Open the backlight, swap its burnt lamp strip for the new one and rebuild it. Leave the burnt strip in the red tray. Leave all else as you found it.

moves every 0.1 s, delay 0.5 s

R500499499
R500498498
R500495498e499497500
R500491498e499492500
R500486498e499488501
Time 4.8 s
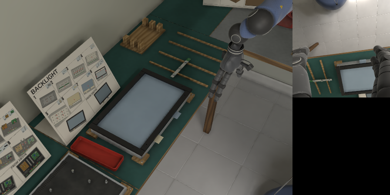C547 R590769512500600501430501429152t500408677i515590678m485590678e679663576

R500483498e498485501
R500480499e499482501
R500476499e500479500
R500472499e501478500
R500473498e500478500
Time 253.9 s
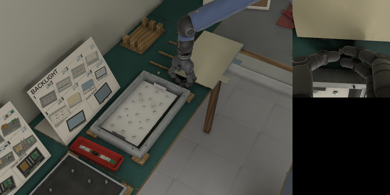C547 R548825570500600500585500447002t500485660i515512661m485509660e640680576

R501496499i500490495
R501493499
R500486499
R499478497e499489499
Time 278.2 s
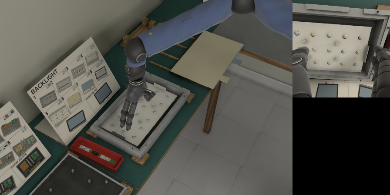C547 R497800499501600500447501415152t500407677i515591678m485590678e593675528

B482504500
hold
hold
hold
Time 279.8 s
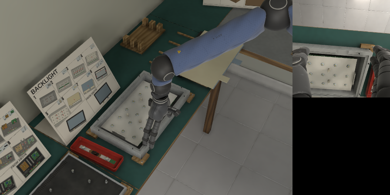C547 R518798478501600502449502414152t500411677i515587679m485587679e616675504

R553503541515480503500t500506500i500488500m500487500e549489530
R554503543515479503500t500507500i500487500m500487500e553493530
R553502542515480504500t500508500i500488500m500487500e557495529
R554504542515480504500t500508500i500488500m500487500e563499529
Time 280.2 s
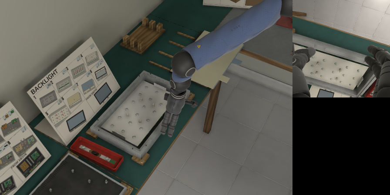C547 R535798492494598517470514406124t500425676i515572678m485572678e629668514

R552503541514480504500t500509500i500488500m500488500e570502528
R550503539514481503500t500509500i500488500m500488500e572506525
R547503537513482503500t500510500i500488500m500488500e576510522
R544503535512483503500t500510500i500488500m500488500e579511518
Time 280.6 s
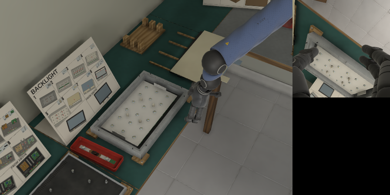C547 R556799511482592534497534406102t500433676i515558678m485557678e649662526

R541502533511484503500t500512500i500488500m500488500e581514514
R540502532511484504500t500512500i500488500m500488500e587515509
R538501531511485504500t500512500i500488500m500490500
R538502531511485504500t500512500i500495500m500495500
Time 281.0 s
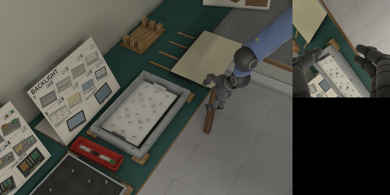C547 R577801528466583544521552417077t500443677i515544678m485542678e676661537

R536501531510485504500t500512500i500495500m500496500
R536503531510484504500t500512500
R538504533511484504500t500502500m500497500
R535510534511484504500t500501500m500499500
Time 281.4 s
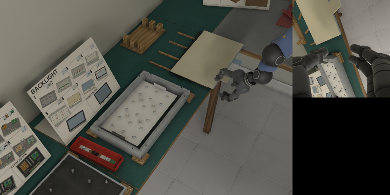C547 R594802542453575547536565433048t500458677i515529678m485528678e709665542

R526523533510486504500t500504499i500497499m500498499
R513534529507489503500t500513496i500492497m500492497
R500533518504494502500t500504500i500501500m500501500e481518505
R494524508t500504499i500497499m500497499e481517505
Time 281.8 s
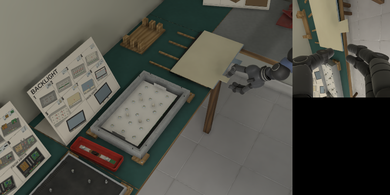C547 R609804555441566546546575452028t500472677i515523678m485523678e741674540

R497512501t500496502i500504502m500505502
R499501499t500498501
R499497499500500501500
R499498499
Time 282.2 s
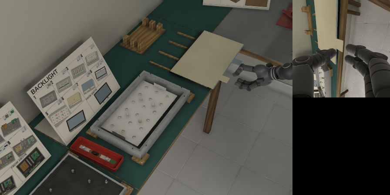C547 R617815568431559543550581469017t500479675i515518676m485518676e755683537

hold
hold
R494499501e495505501
R488501503e491510502
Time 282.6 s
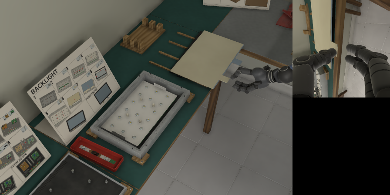C547 R616819569431558543550581470022t500477676i515521678m485522678e752687538

R484503506501500500500e489512502
R483502508e488514502
R485499507e489508502
R488499506e490506502
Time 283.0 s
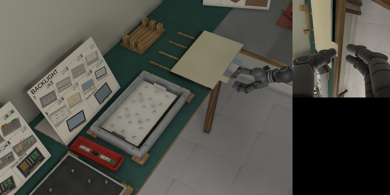C547 R616820569430558543549582470023t500477676i515522678m485522678e751687538

R493498502e494505501
R498498500
hold
hold
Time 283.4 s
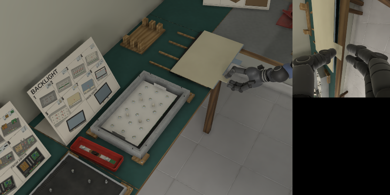C547 R609821573430557543549582471023t500477676i515522678m485522678e748691539

Rt500503500i500495500m500496500
Rt500504500m500495500
Rt500504500i500494500m500495500
Rt500504501i500494500m500495500
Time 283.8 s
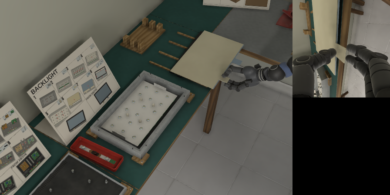C547 R606821574430557543549582471023t500477676i515522678m485522678e746692539

Rt500504501i500494500m500495500
Rt500505500i500494500m500495500
Rt500506500i500494500m500495500
Rt500506500i500499500m500495500
Rt500502500i500500499m500494500
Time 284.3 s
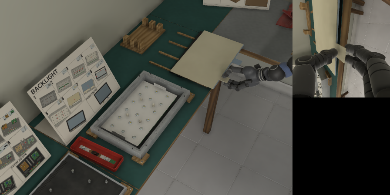C547 R606821574430557543549582471014t500480676i515517678m485518678e746692539

Rt500506497i500493497m500495498
Rt500518491i500482492m500486493
Rt500528484i500474488m500478488
Rt500530482i500474487m500477488
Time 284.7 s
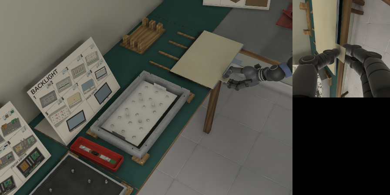C547 R606821574430557543549582471003t500486677i515512679m485512678e746692539

Ri500474487m500477488
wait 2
R501497499t500528484
R501489499e508501498
R500479499499500500500e516501496
R497464500e526500493
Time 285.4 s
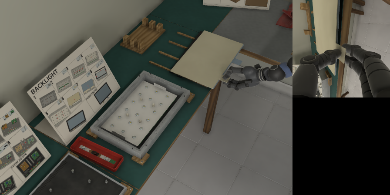C547 R606821574430557543549582471000t500489675i515510678m485510678e746693539

R494453502
R490446505
R485444507
R481446510
R478448511500500499500t500529483i500478489m500480490
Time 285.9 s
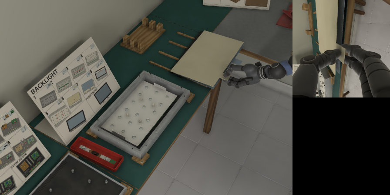C547 R606816574430557543549582470000t500489675i515509678m485509677e750693538

R476452512502499498500
R476458512504499496500e483488506
R479467510506499496500
R482471508508498497500
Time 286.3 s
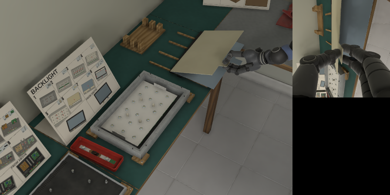C547 R602794577430557543549582470000t500489676i515507677m485507676e759689536

R488476506507498498500m500483492
R490473504506498500500
R493468499505499500500
R492465492
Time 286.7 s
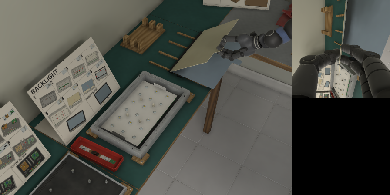C547 R593777583432558544552581474000t500489676i515507677m485506676e756685537

R482472478t500531481m500485493
R471480466e474492507
R464491459e464493509
R462495457e460495509
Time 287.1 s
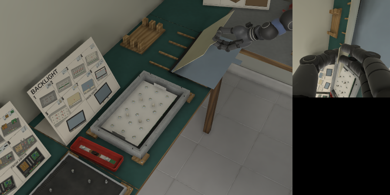C547 R588767586432556547555582482000t500488676i515508677m485505675e752682538

R464499457e459497507
R464497457
R464498456
R463498456
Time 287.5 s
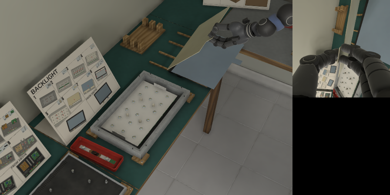C547 R579757576432555548555582483000t500488676i515508677m485505675e747679539

R463498456e450497502
R463498456m500486494e448495500
R463497456501501500500
R464497457
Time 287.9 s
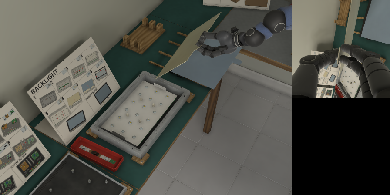C547 R563757559432555548555582483000t500488676i515508677m485505675e731677542

R463498456
R464498456e445501491
R463497456e444498487
R464497458e446499485
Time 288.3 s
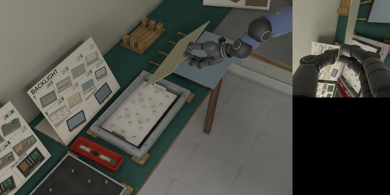C547 R548757542432555548555582483000t500488676i515508677m485505675e710675543

R464497457e446502483
R464498457e446504481
R463497456t500532480m500487494e446505478
R464498457e448504476
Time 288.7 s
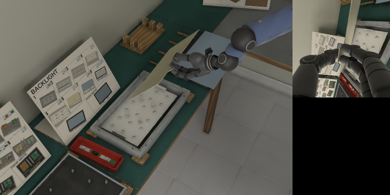C547 R532757525432556548555582482000t500488676i515508677m485505675e687676541

R467499459e450504477
R469498462e457504475
R476497470e466504481
R483497477i500477488m500487495e476505485
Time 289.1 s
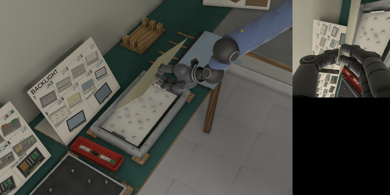C547 R516757508432556548555582482000t500488676i515508677m485505675e663675534

R491498487e486503492
R496499493
hold
hold
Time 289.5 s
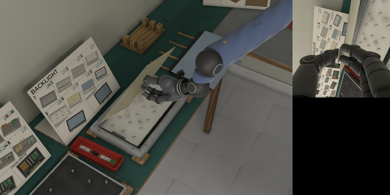C547 R502757492432556548555582482000t500488676i515508677m485506675e643676525

hold
hold
R501499498m500488496
hold
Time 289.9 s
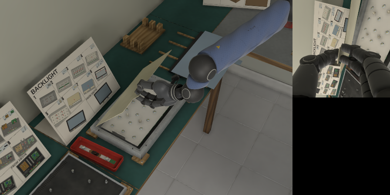C547 R499757488432556548555582482000t500488676i515508677m485506675e636677520

R502498497
hold
hold
hold
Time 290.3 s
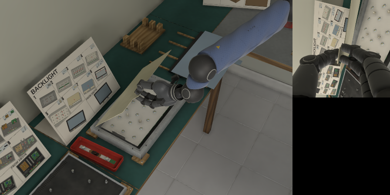C547 R499757487432556548555582482000t500488676i515508677m485506675e636677520

R500499499
R500500499
Rt500533479
hold
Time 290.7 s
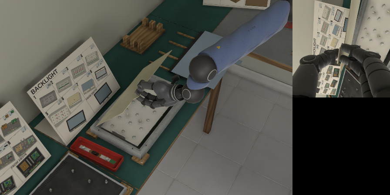C547 R499757487432556548555582482000t500488676i515508677m485506676e636677520

R501498498
hold
R501499498501501501500
R501504498500503503500
R501510498500504505500
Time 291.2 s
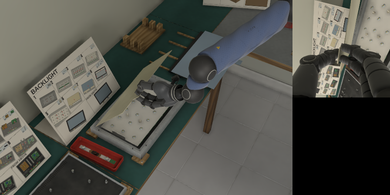C547 R499758487432556548555582482000t500488676i515508677m485506676e636678520

R501513499500503504500
R501511499
R502510498500501500500m500489496
R505510496499501498500
R508510495498501498500
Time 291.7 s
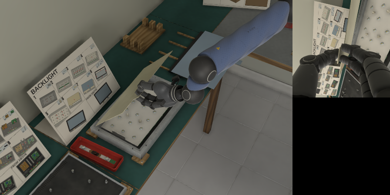C547 R499758487432555549553583481000t500488676i515508677m485506676e636679520

R510509496497502498500
R512511496497503498500e501508501
R513513495497503498500e501509501
R514517494499502501500e503510502
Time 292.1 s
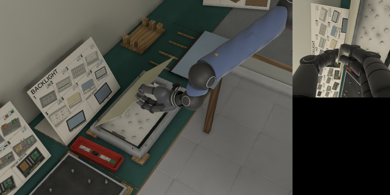C547 R499764488432554550550584478000t500488676i515508677m485506676e636683520

R514523493500502503500
R515528492
R516534489501501501500i500477489m500486495
R518544487
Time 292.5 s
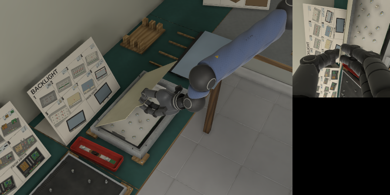C547 R503769486435558549552581472000t500489676i515508677m485507676e636686520

R517550488e499522497
R515554490t500530481i500476488m500484493e497519495
R511553493e495515494
R507545495e494511494
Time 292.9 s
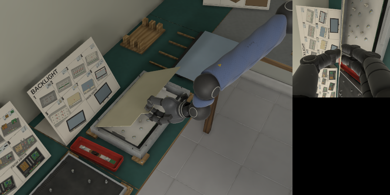C547 R508778483435557549549582470000t500490675i515508677m485508677e637692521

R503533498t500528482i500473486m500482492e493504495
R502522499e494501496
R501515499
R501508499
